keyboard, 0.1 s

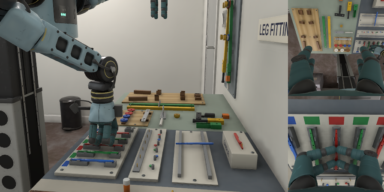R -113 310 713, 0 100 0, 12 0 99, 0, tips 19 -7 110, 19 8 110, -19 7 110, -19 -7 110. L 59 -66 1084, 0 100 0, -13 0 -99, 112, tips 19 66 131, 19 -66 131, -19 -66 131, -19 66 131. Base. Camera 316, 0 23 97, 100 1 0

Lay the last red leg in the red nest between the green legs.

R> thumb 0 -6 4 index 0 8 6 middle 0 9 6 ring 0 -8 6
